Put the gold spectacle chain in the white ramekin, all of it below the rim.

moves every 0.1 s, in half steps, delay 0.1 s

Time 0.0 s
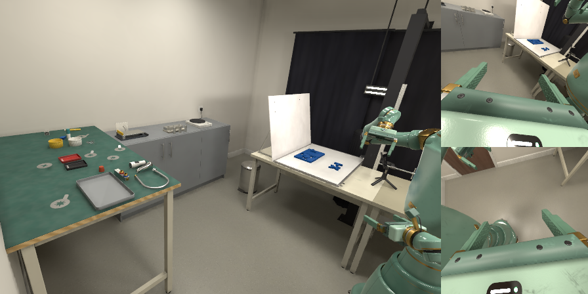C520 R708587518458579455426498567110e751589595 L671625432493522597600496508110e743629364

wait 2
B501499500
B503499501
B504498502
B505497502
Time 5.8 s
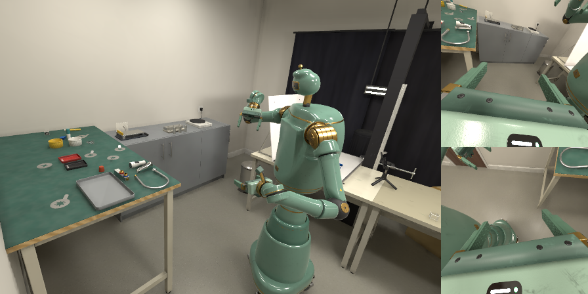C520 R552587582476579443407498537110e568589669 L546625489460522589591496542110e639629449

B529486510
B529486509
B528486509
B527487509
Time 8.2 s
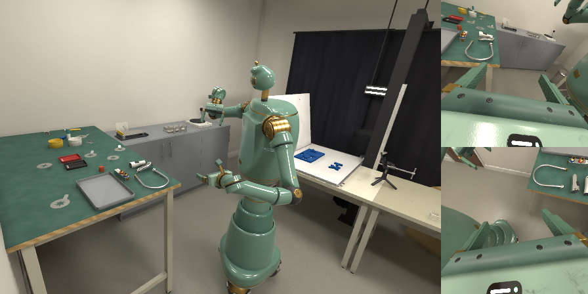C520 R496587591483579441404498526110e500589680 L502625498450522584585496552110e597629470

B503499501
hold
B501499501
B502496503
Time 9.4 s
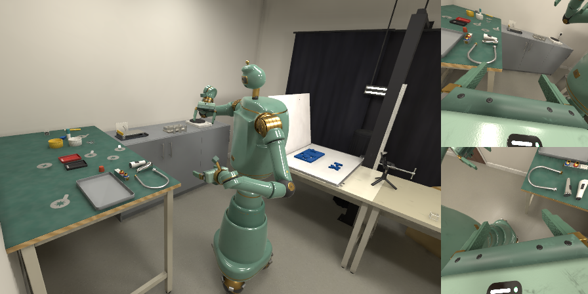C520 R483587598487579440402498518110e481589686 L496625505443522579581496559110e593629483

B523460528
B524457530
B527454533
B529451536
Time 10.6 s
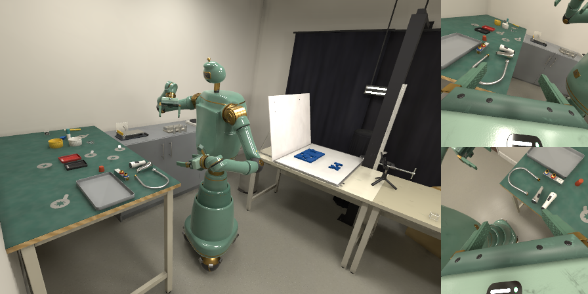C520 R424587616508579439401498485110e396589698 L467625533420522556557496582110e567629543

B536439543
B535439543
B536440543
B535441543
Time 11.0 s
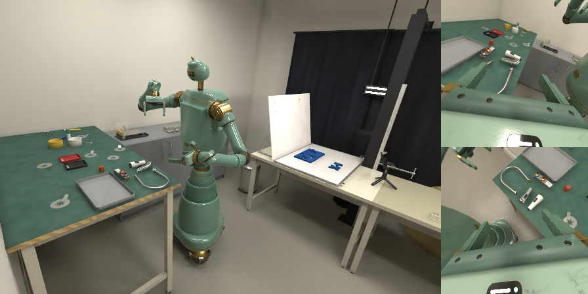C520 R399587618516579440404498472110e360589695 L453625541413522545545496589110e551629564

B535442542
B534443541
B532445540
B531447538
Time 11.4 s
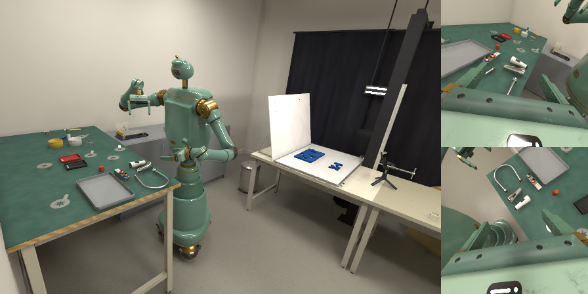C520 R376587615524579443409498460110e327589688 L439625546408522533533496594110e533629582

B530449537
B528451535
B526454532
B525457530
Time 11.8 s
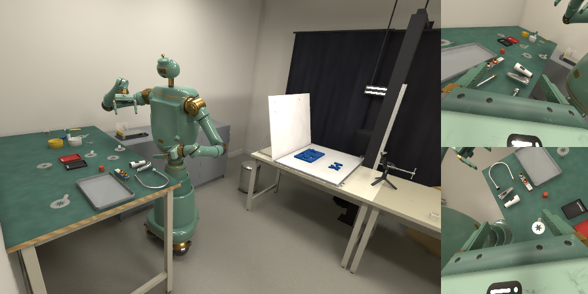C520 R356587611530579446414498450110e299589677 L427625550405522523523496597110e515629596

B523461528
B521465526
B518468523
B516471520
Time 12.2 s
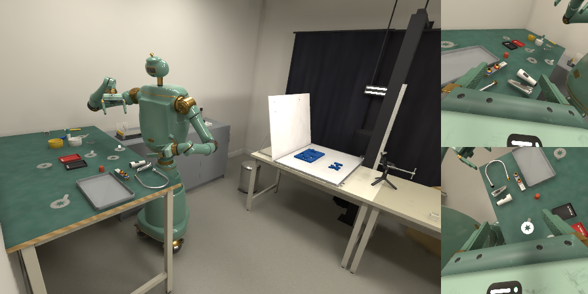C520 R342587607534579449418498443110e278589667 L417625551404522515514496599110e501629605

B513476517
B511480514
B509484511
B507489508
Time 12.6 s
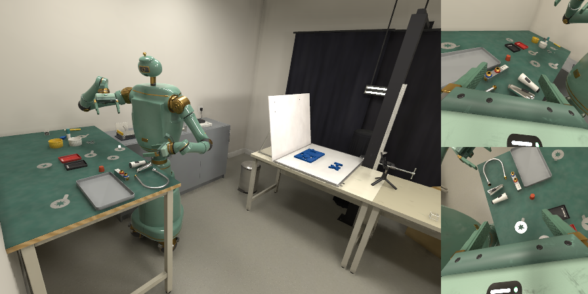C520 R333587604537579451421498439110e265589660 L411625552403522510509496599110e491629611

B504493505
hold
R502498502
hold
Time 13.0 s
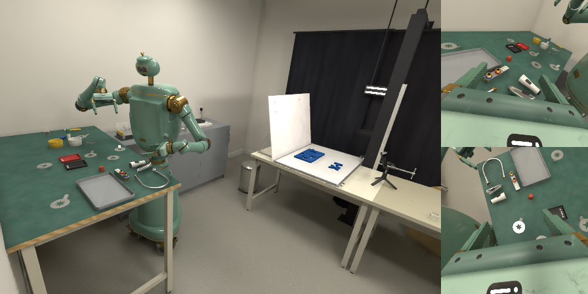C520 R331587603537579451422498438110e261589658 L409625552403522509508496600110e488629612

hold
hold
hold
hold
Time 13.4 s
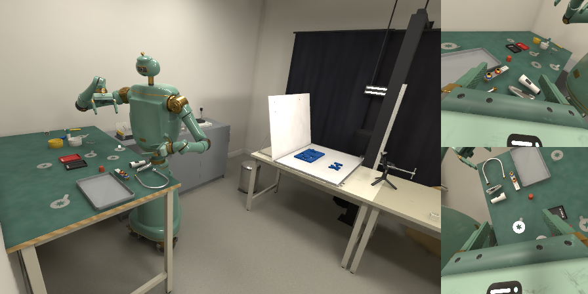C520 R331587603537579451422498438110e261589658 L410625552403522509508496600110e488629612

R474512502500508500492
R444524502500518500481
R422534503498526500500
R409540503498528500488
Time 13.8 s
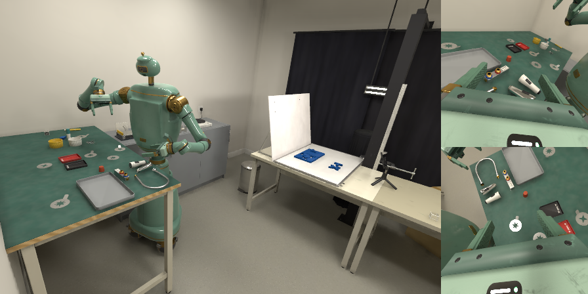C520 R323591603533579448417498445091e260590666 L410625552403522509508496600110e488629612

R406544503500530502500
R404544503500532502488e504498598
R401544502498532502500
R401544502498532502488
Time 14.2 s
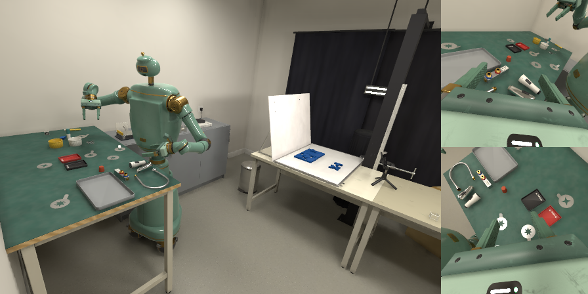C520 R302600603520578441406498465067e259592689 L410625552403522509508496600110e488629612

R402542504500532500500
R402544504500532500488e514494555
R402544506500532502500e515506538
R402544510504534501493
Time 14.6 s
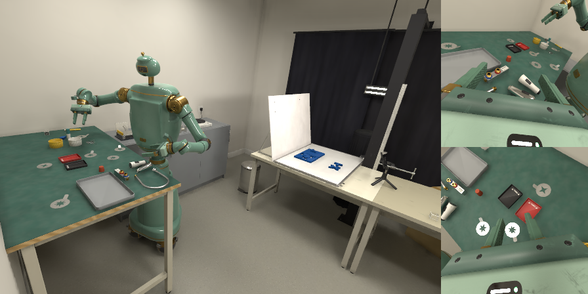C520 R280610604506578438401498488043e261589704 L410625552403522509508496600110e488629612

R404544518508532499500
R406544523514530496500
R412544533520528495500
R417542540525526492500
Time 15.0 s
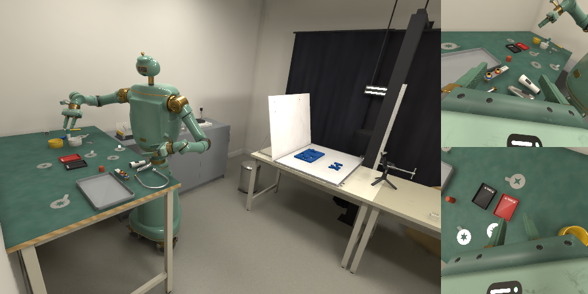C520 R259620608494583445401499510036e264590709 L410625552403522509508496600110e488629612

R424540545527524492500
R428538547527522492497e491476491
R430538546527522490500e490482483
R432536546529522490500e491494479
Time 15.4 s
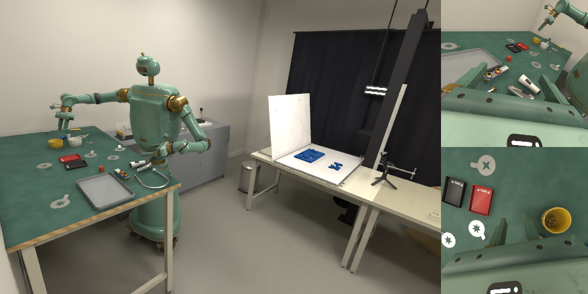C520 R243629618492593463404502527033e262584709 L410625552403522509508496600110e488629612

R432536546529520490500e492508471
R434536546527520490500e493518467
R434536546527520490500
R437534541527518492500
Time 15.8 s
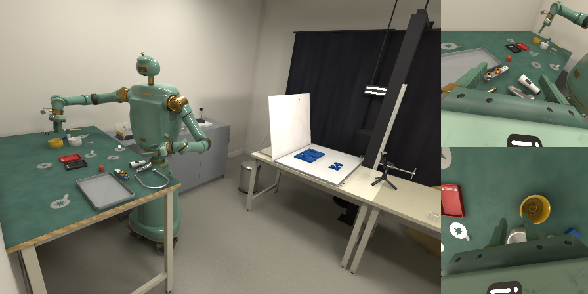C520 R227637628496599484410503543033e260585704 L410625552403522509508496600110e488629612

R448528534523514493500
R461520524518512496500
R480512513
hold
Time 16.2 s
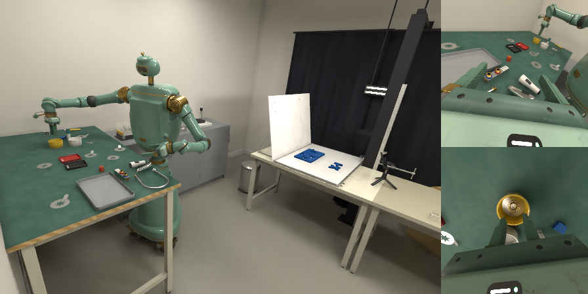C520 R217642635500600499415501553033e259588695 L410625552403522509508496600110e488629612

hold
hold
R501524496
R503550495502500500500
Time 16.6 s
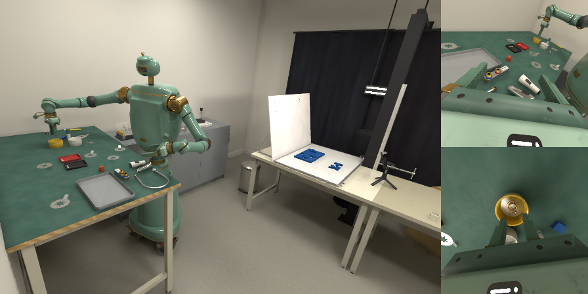C520 R217643635500600500415500553033e259589694 L410625552403522509508496600110e488629612

R505562495
R504558497
R502552498
R500544500
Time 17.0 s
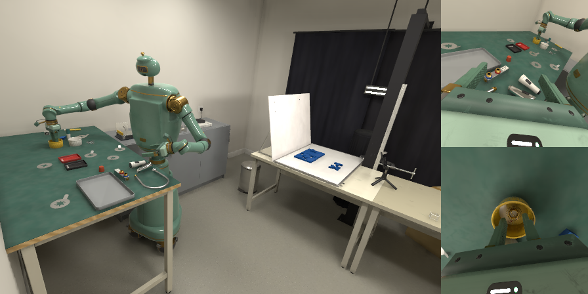C520 R217656634500600501415500552033e260594692 L410625552403522509508496600110e488629612

R500526500
R500508500
hold
hold
R500498500500500500507
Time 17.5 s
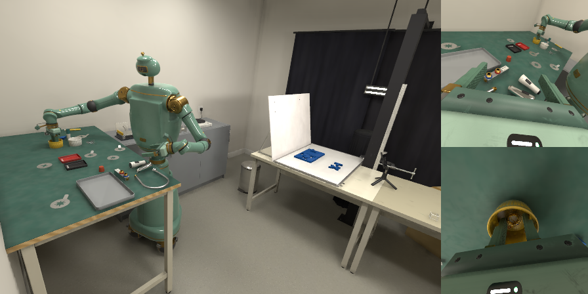C520 R217661634500600501415500553033e261597691 L410625552403522509508496600110e488629612

hold
hold
hold
R500502502
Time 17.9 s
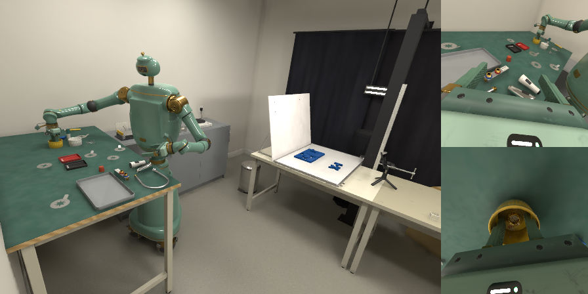C520 R217661634500600501415500553040e261597691 L410625552403522509508496600110e488629612

R500506502
R500510500
R502512500
R500512500
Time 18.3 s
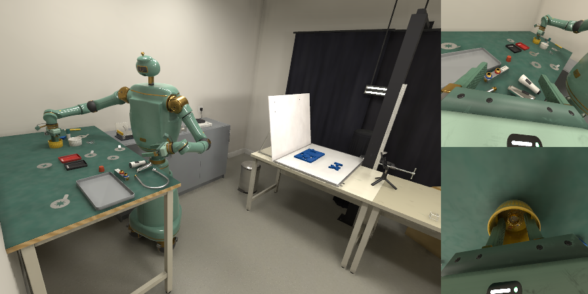C520 R217662634500600501415500552040e261598690 L410625552403522509508496600110e488629612

R500510500
R500498500
hold
hold
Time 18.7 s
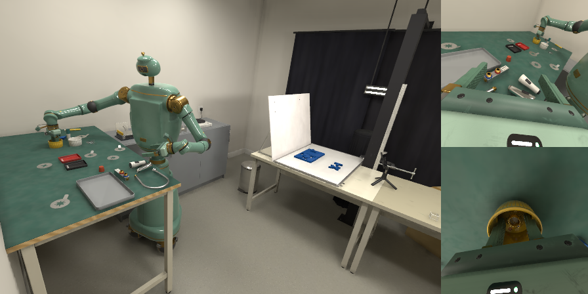C520 R218663634500600501415499553040e262598690 L410625552403522509508496600110e488629612

hold
hold
hold
R500500500500500500460
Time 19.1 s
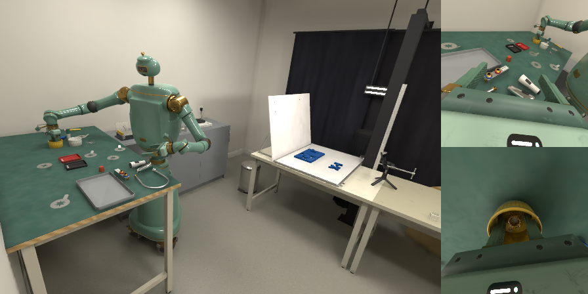C520 R217663634500600501415500553040e262598690 L410625552403522509508496600110e488629612

hold
hold
hold
R500498502496500503500
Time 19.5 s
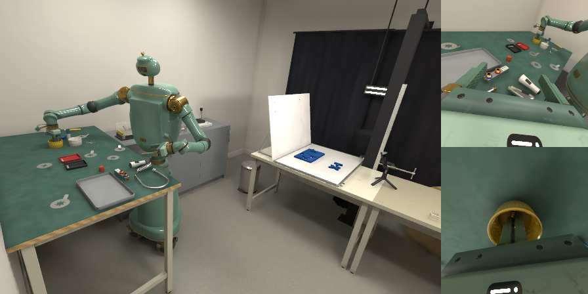C520 R217663634500600501415500553004e261598690 L410625552403522509508496600110e488629612

R498488502493500511500
R500470502489502522500
R500448502486502528500
R500432502484500531500
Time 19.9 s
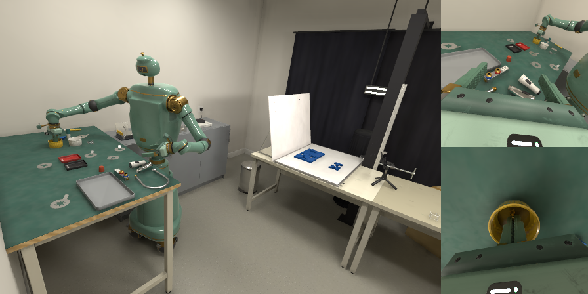C520 R217660634491600496415494553004e262596697 L409625552403522509508496600110e488629612

R500422502484500532500
R501422504484500532500
R500434500486500530500e489348522
R503444495488500528500e497342492
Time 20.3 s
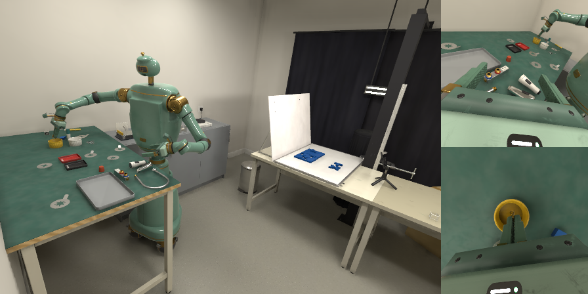C520 R217644635466593485419480555003e261578710 L410625552403522509508496600110e488629612

R504456497488500528500e507388495
R500466502486500528500
R499478504489500520500
hold
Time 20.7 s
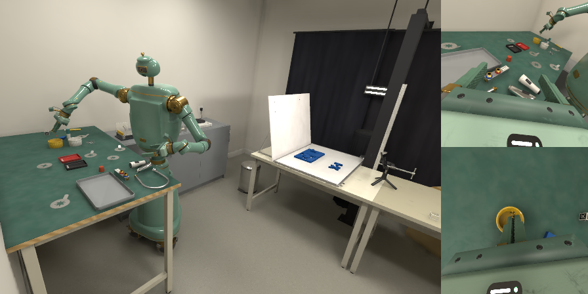C520 R218633634447581475424467557003e262554709 L410625552403522509508496600110e488630612

hold
hold
hold
hold
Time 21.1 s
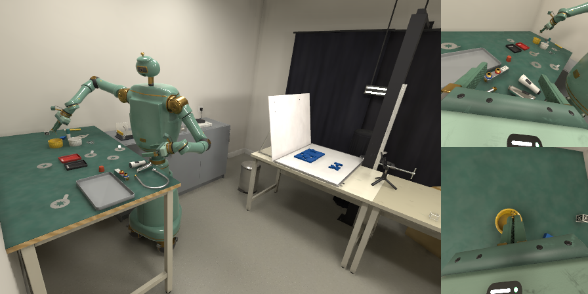C520 R217633634444579474425466557003e262553710 L410625552403522509508496600110e488630612

hold
hold
hold
hold
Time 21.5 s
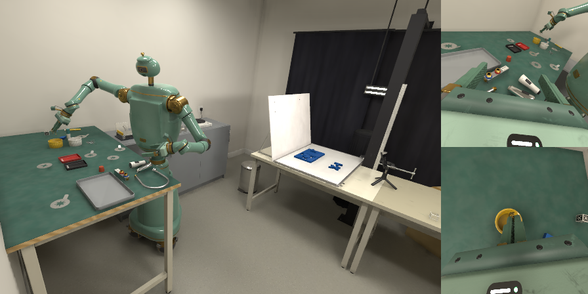C520 R217633634444579474425466557003e262553710 L410625552403522509508496600110e488630612

hold
hold
hold
hold
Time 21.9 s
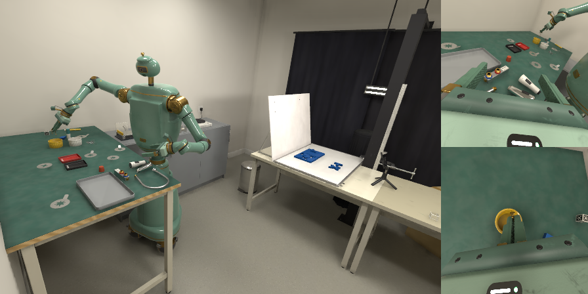C520 R217633634444579474425466557003e262553710 L410625552403522509508496600110e488630612

hold
hold
hold
hold
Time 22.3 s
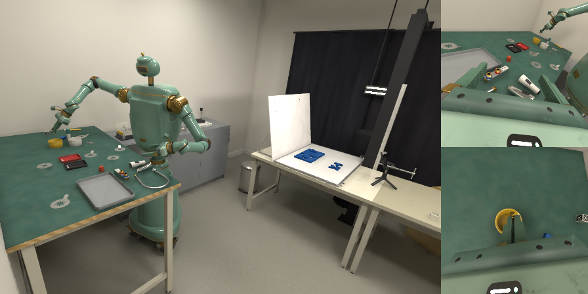C520 R217633634444579474425466557003e262553710 L410625552403522509508496600110e488630612

hold
hold
hold
hold
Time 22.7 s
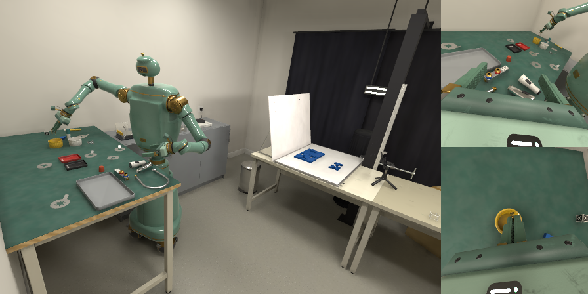C520 R217633634444579474425466557003e262553710 L410625552403522509508496600110e488630612

hold
hold
hold
hold
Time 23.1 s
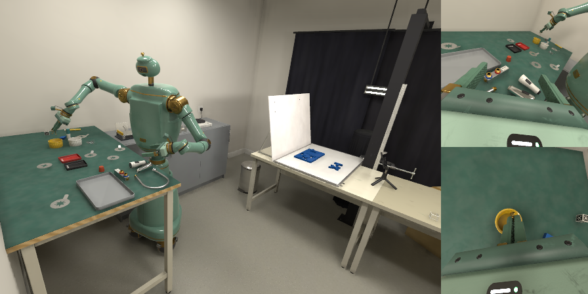C520 R217633634444579474425466557003e262553710 L410625552403522509508496600110e488630612

hold
hold
hold
hold
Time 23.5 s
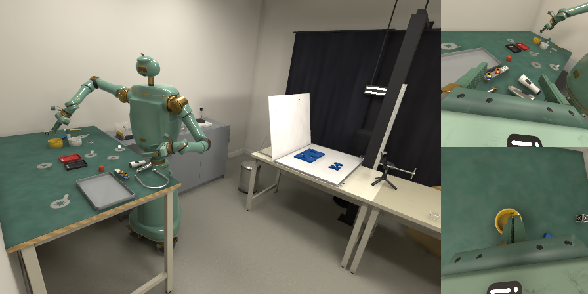C520 R217633634444579474425466557003e262553710 L410625552403522509508496600110e488630612

hold
hold
hold
hold
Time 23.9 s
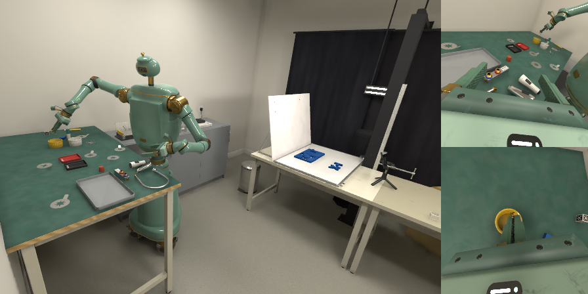C520 R217633634444579474425466557003e262553710 L410625552403522509508496600110e488630612

hold
hold
hold
hold
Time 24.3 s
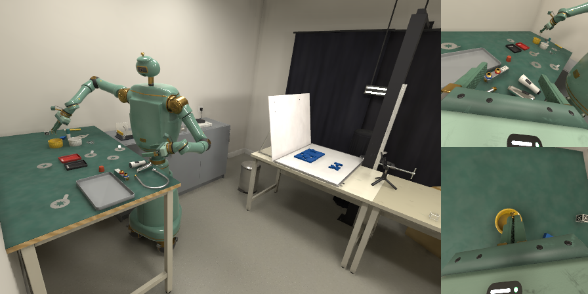C520 R217633634444579474425466557003e262553710 L410625552403522509508496600110e488630612

hold
hold
hold
hold
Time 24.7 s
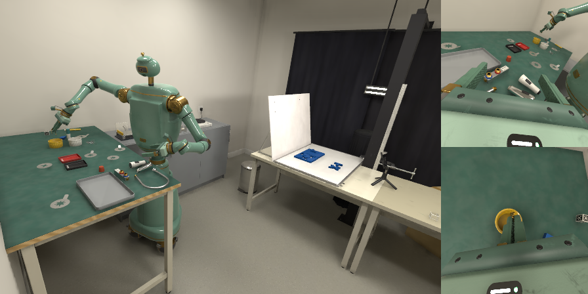C520 R217633634444579474425466557003e262553710 L410625552403522509508496600110e488630612

hold
hold
hold
hold
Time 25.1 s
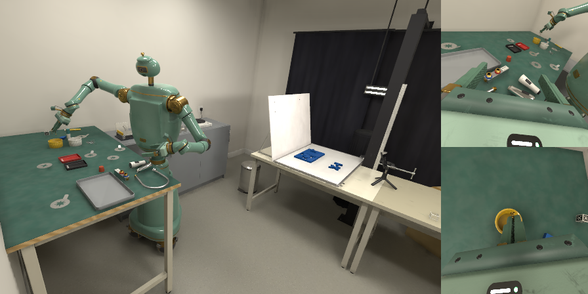C520 R217633634444579474425466557003e262553710 L410625552403522509508496600110e488630612

hold
hold
hold
hold
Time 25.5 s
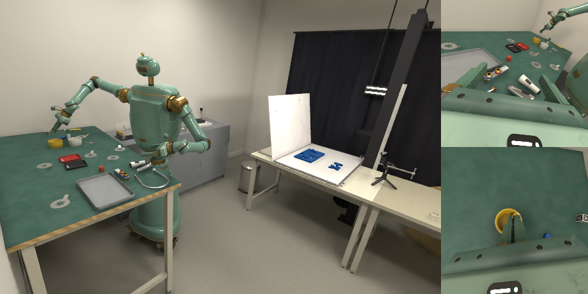C520 R217633634444579474425466557003e262553710 L410625552403522509508496600110e488630612

hold
hold
hold
hold
